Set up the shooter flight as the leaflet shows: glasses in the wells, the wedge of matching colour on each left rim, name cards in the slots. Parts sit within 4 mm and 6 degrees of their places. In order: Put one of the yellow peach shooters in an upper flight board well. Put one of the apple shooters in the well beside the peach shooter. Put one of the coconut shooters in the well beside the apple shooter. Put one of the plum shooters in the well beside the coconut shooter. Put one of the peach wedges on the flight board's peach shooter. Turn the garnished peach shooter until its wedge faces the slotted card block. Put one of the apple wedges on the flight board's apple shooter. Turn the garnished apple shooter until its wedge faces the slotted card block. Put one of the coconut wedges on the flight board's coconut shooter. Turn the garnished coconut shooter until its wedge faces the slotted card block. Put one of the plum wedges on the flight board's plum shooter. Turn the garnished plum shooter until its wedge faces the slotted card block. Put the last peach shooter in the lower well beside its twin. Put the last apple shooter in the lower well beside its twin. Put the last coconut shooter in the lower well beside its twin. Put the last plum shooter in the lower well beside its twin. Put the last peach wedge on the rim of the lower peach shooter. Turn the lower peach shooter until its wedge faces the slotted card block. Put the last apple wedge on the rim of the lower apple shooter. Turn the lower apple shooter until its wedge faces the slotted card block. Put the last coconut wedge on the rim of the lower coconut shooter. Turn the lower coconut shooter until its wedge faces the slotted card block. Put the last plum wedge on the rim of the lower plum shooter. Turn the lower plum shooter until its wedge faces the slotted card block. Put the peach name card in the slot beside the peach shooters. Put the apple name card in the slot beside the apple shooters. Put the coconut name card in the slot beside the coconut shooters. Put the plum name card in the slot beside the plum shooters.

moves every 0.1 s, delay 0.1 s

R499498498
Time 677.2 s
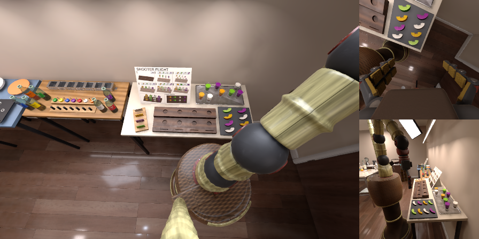C564 R638669339500600500592500538132e574533290

B497503500
B490508500
B484512500
B486511500
hold
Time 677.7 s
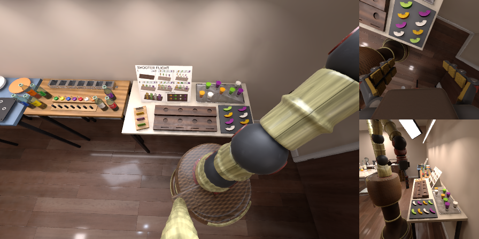C564 R638669338500600500592501538132e574533289

hold
R502502508
hold
hold
hold
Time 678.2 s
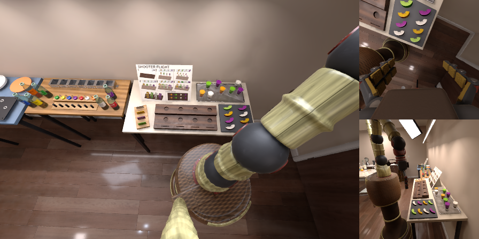C564 R638669339499600499592501538132e574534289

hold
hold
hold
R493498506
R483497513500499500460
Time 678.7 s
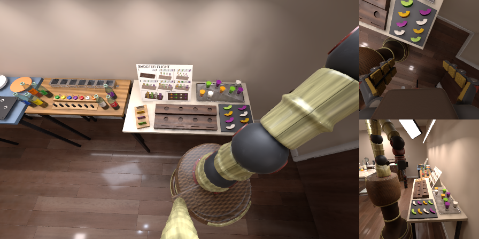C564 R637669340499600499593501538132e573533290

R470502523500498500460
R460508532501498500460
R455513538501497500500
R454516540501496500500
R454518540501496501460
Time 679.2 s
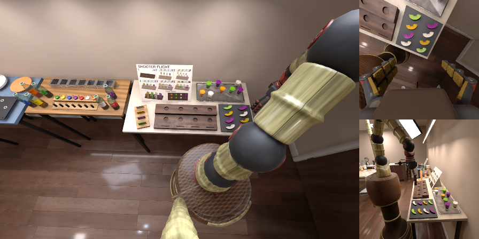C564 R617674358501600499591500542120e568535298

R454518540501497501460
R454519539501496501460
R454519539502496501462
R454520539502496501500
R454520539501496501500
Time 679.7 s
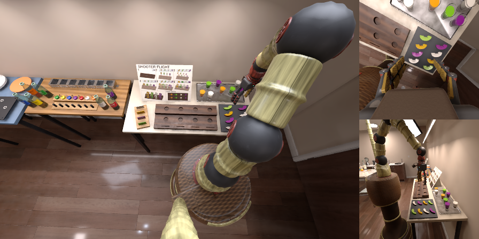C564 R592686380501600499588500548079e562541314

R455521539501496501500
R455521540502496501500
R455522539502496501500
R455523538501496501500
R455524538501496501500
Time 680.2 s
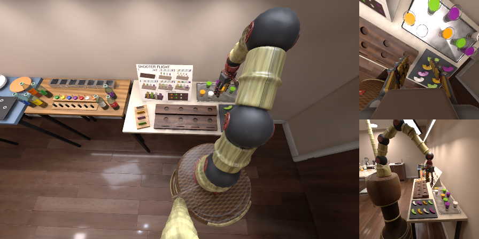C564 R568699402500600499584501555064e553553332

R456524538502496500500
R459524536502497500500
R464524531502498501500
R476522520
R488518510501499501500
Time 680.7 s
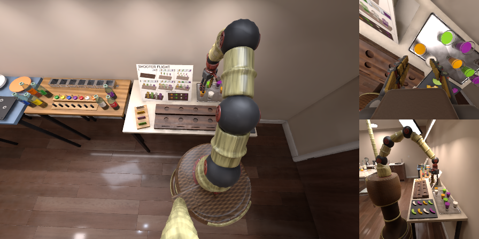C564 R549713418501600499581500558064e544567345

R496512502
R500507500
R500503499
hold
hold
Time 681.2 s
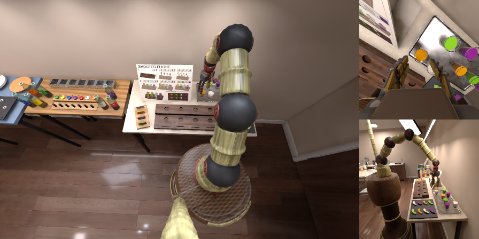C564 R547717420500600500581501559064e543570348

hold
hold
R500498498
R500497497
R500496497
hold
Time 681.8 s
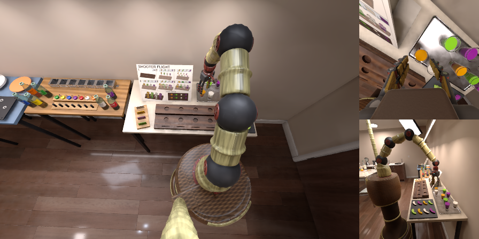C564 R547717419500600500581500559064e543570347

R499498498
hold
hold
R500501502
R501504505
R501508505
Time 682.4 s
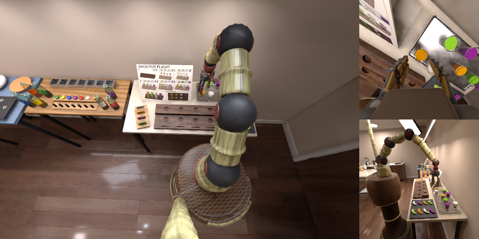C564 R548717420500600500581500559064e544572349

R501512504
R500516501
R500517499
R499513499
R499507498501500500481
